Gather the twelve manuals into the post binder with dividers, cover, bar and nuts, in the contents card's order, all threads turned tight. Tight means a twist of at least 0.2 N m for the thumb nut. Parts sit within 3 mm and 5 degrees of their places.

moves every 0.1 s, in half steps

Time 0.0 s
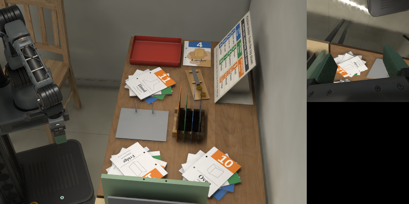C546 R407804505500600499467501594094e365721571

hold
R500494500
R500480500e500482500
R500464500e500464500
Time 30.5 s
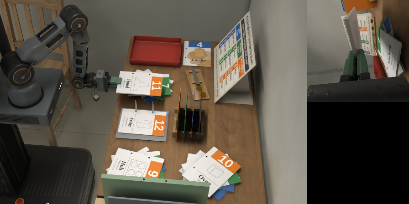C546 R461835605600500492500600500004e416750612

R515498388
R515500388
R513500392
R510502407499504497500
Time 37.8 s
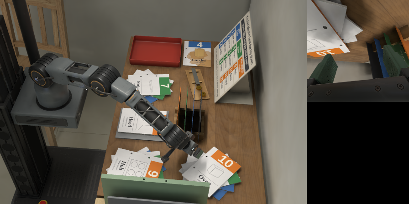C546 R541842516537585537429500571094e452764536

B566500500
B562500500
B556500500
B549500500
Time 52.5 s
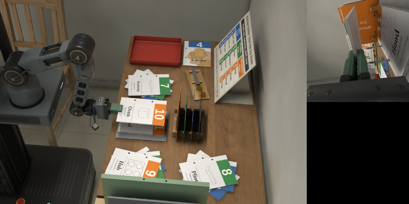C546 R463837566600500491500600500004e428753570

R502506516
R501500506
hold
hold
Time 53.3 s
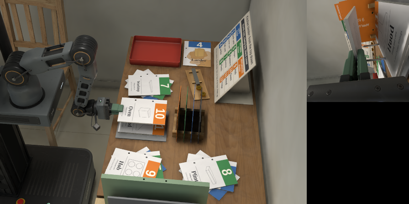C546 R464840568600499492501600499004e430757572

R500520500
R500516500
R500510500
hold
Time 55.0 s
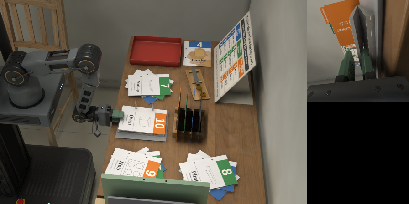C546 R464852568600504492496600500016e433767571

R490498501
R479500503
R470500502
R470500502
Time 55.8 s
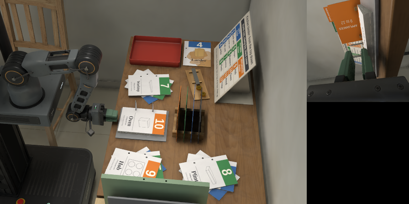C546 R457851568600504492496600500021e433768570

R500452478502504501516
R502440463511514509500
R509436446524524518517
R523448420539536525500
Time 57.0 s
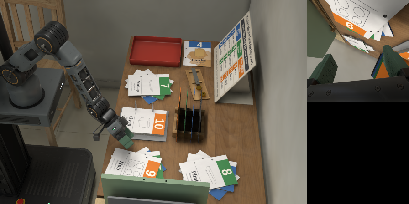C546 R476835515563567461499551586094e405729554

R579528418571546515500
R584536436567538515500
R577536454556528512500
R557528470534518506500
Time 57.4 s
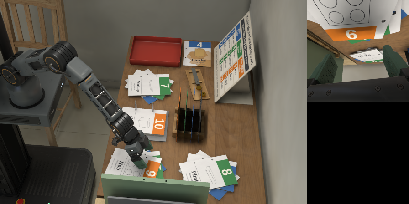C546 R493841500546587483524507597094e414744543

R537518483514508500500
R517510492
hold
hold
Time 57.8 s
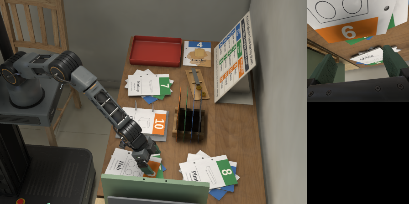C546 R498844497545588487527500596094e417751540

hold
R511508498
R524518492
R545534486502500501500
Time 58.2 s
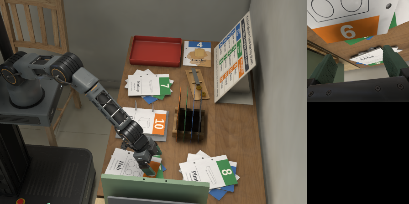C546 R501846497545588487527500596094e418754540

R554544483
R542548487
R520542494
R495526504498498499500
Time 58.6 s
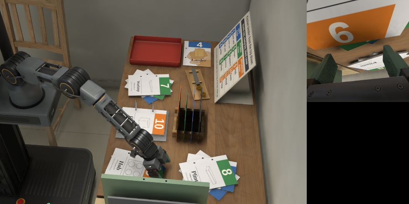C546 R509855494545589487527500596094e423769538

R476512511498496499500
R464502519500488500500
R455500526500482500500
R453500529500480500500
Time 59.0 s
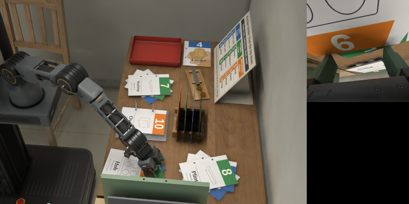C546 R502857498546588491520500598094e421762538

R455500526500482500500
R465500518500486500500
R476498511500490500500
R491486506
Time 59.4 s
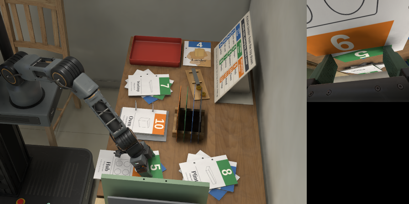C546 R494856502547588495509501600094e418756538

R496474502497498501492
R481464500482490502500
R461460498463478505482
R444462497446464506500
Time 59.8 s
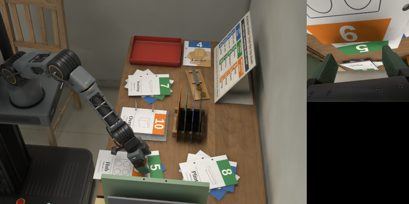C546 R490850502546588487501514599086e415747541

R437470498436458506481
R446480499445462505500
R457490501460468503500
R461498501468472501500
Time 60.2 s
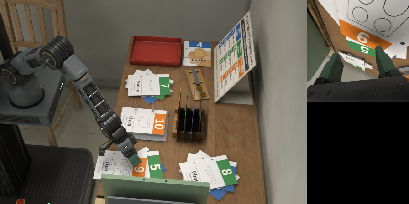C546 R479845502550580468474550583067e410737545

R460496500468470498489
R445494500459460497500
R427496503451450495485
R413496506449444486500
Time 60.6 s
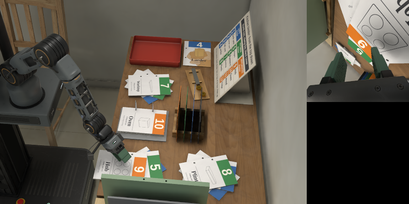C546 R467844502563568462455571554047e405734543

R408496510454442475485
R399494513460444462500
R395494515467450452500
R402498515478464445500
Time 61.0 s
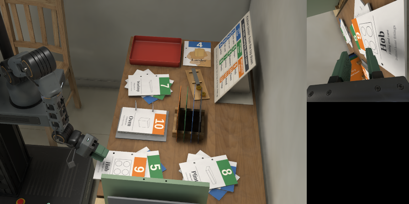C546 R446842505589539476463592511032e395739527

R421508511487474446500
R451522506493480452500
R476530504493484462500
R492530502495490478500
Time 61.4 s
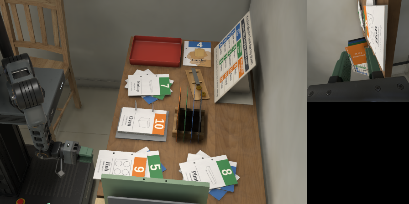C546 R435845507599505489495600501032e387758510

R497524501498496489500
hold
R500504500
hold
hold
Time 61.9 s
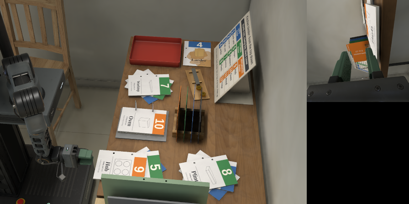C546 R434848508600500491500600500032e387764508

hold
R501502498
R502510497500498500500
R502520497
R502536497
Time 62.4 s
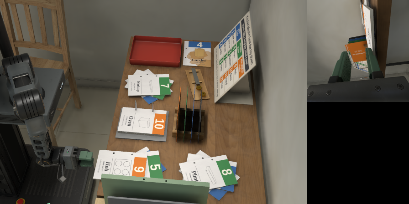C546 R435851507600500492500600500032e387766507

R504546498
R518540498
R533522497
R534508498
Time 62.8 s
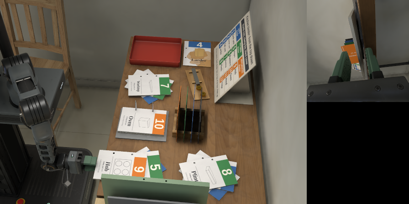C546 R439858507600500492500600500032e391774507

R525502497500500500468
R513500499
hold
hold
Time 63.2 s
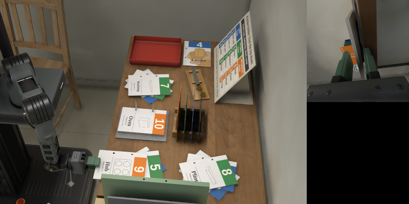C546 R442858506600500492500600500020e393774508

hold
hold
hold
hold
R500498500
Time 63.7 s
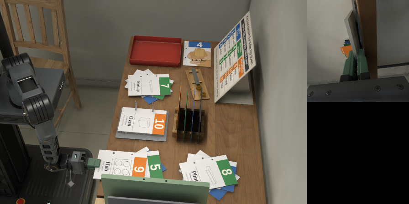C546 R442859506600500492500600500004e393774508

R503488499
R504474500
R509448501
R514424504
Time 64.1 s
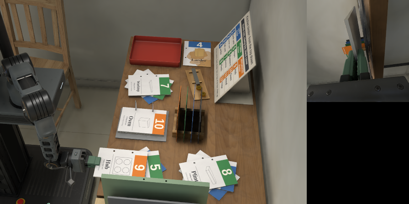C546 R443853506600500492500600500004e394768510

R521412526
R530416550
R536442578
R537470598
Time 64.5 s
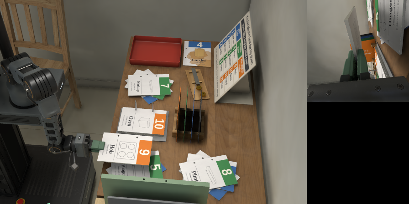C546 R449837516600500492500600500004e399752520

R537488609
R535494611
R534498610
R534500610500500500500
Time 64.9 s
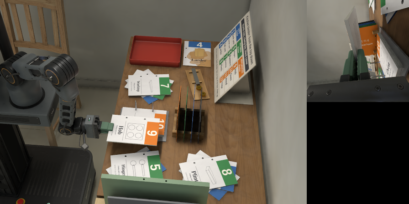C546 R456835540600500491500600500004e415751538

R533498607
R531500603
R522506583
R514510566499498497500
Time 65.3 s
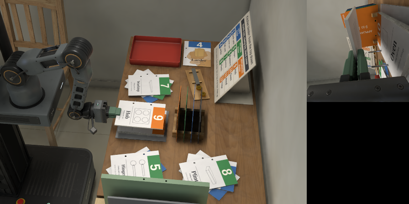C546 R462836561600501491499600500004e426752563

R507512545
R504510531
R502506516
hold
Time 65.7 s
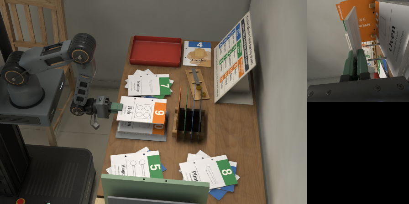C546 R464838568600500492500600500004e428754571

hold
hold
hold
R501504498
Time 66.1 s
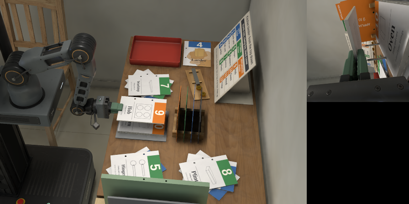C546 R464838568600500492500600500004e428754571

R503512499499500497500
R503518499
R502522501
R500520500
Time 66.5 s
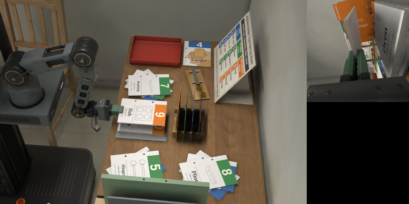C546 R464842568600499492501600500004e430758571

R500516500
R500510500
hold
hold
hold
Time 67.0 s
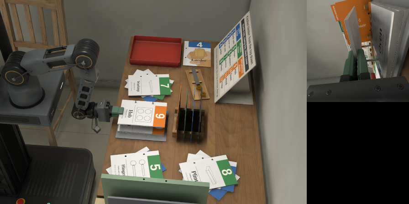C546 R464844568600499492501600500004e431761571

R500506500500500500500
R500514500501500503500
R500528500501500506500
R498534499501500506500
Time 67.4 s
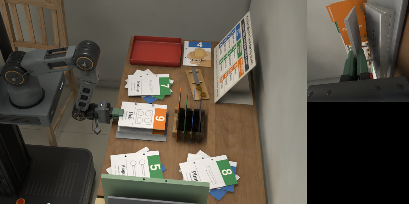C546 R464848568600502492498600500004e431763571

R500530500500500504500
R500522500500500504512
R500508500
R500496500
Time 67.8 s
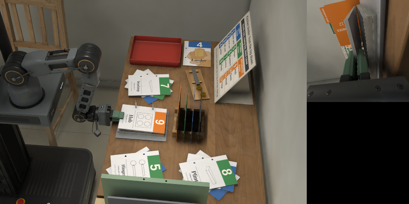C546 R464852568600505492495600500004e432767571

hold
R498496499
R493498500
R486500500
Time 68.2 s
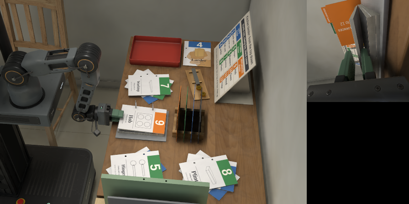C546 R463851568600504492496600500016e432766571

R475500503
R467500503
R472500503
R480498501
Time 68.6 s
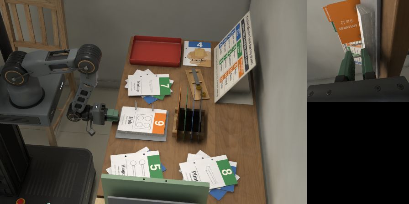C546 R457851569600504492496600500016e433767571

R490488501
R498476499498498499500
R510458495490492493500
R522442488480484487500
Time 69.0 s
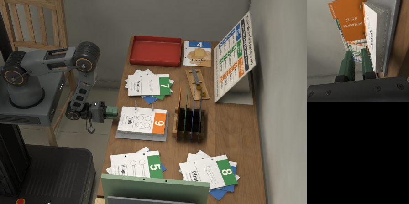C546 R458844568600501496499600495016e431763569

R539434480470472476500
R552432472461460465500
R558438466456454457500
R554446464454454456500
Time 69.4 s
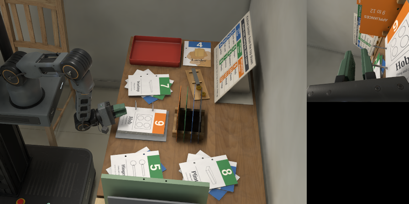C546 R469830562594478526529591471016e425757550

R549456465452452460500
R543460463449452460503
R537466462448452462500
R531472463448454466500
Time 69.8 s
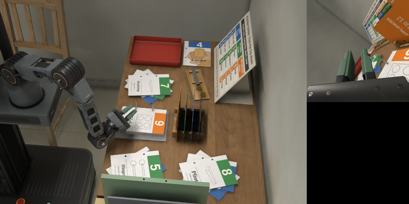C546 R477822554570472565564564458016e419757538

R524474463446456470500
R522474462443454470500
R521476461443456470500
R520474458442456472500
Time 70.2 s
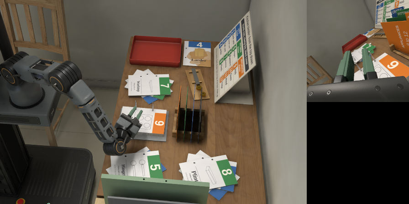C546 R482817546540493591588530464019e416758534

R515472458442458475500
R515474458444462476500
R515478462454470480500
R513482468460474484500
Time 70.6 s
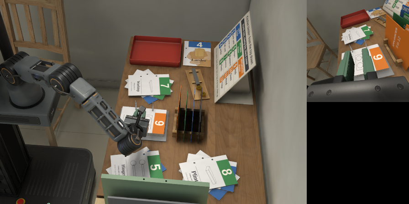C546 R485812537516524596598504482019e416760533

R509490479473482490500
R506494487484490495500
R503496495493496496500
hold
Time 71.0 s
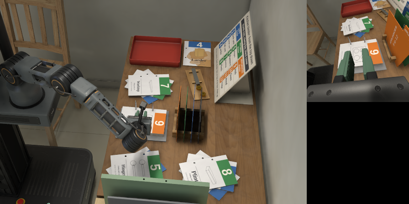C546 R486811535511534593599498489019e417761533

hold
R500500500
B501500500
B509500500
B523500500
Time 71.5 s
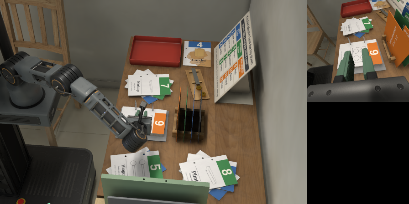C546 R487810535511534593599498489019e419761533

B538500500
B549500500
B555500500
B555500501
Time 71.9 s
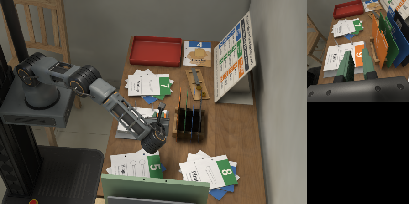C546 R507811533511534593599498489019e438761532

B549500501
B539500500
B524500500
hold
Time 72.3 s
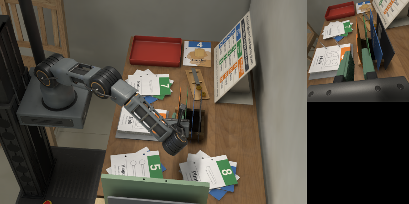C546 R524811532511534593599498489019e454761531

hold
hold
hold
hold
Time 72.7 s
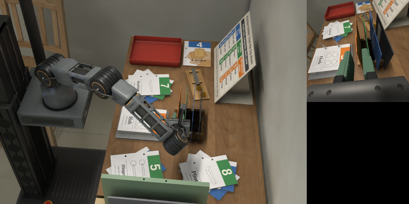C546 R524811532511534593599498489019e455761531

hold
R499512497
R499528494
R498554489
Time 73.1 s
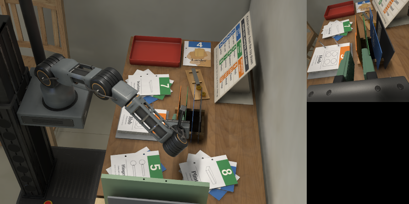C546 R523814531511534593599498489019e455763530

R497576486500502500500
R499588494
R500586504
R501564510
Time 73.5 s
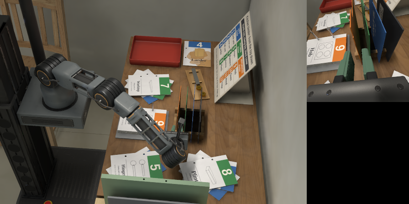C546 R523831530511534593599498489019e457775528

R502538511
R502516508
R501504503
hold
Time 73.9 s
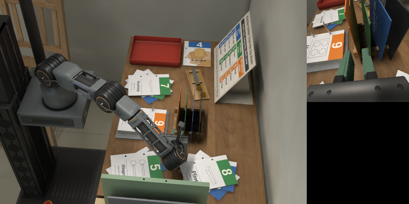C546 R523836532511534593599498489019e457778528

hold
R500500512
R498498522
R499498535
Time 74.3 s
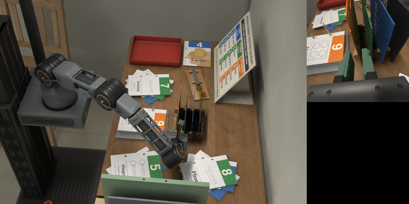C546 R523836535512534593599498488019e458776529

R501500543
R503500540
R503500528500500500481
R500500514
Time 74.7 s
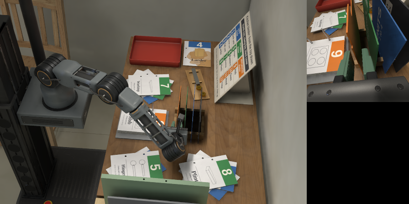C546 R524836542512534593599498488019e459771533

hold
hold
hold
hold
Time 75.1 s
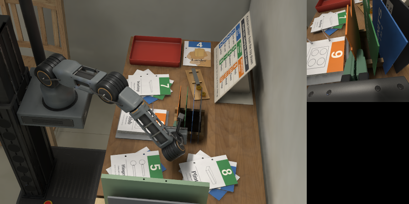C546 R523836542512534593599498488001e459770533

R500498500
R500488500
R500474500
R500454500
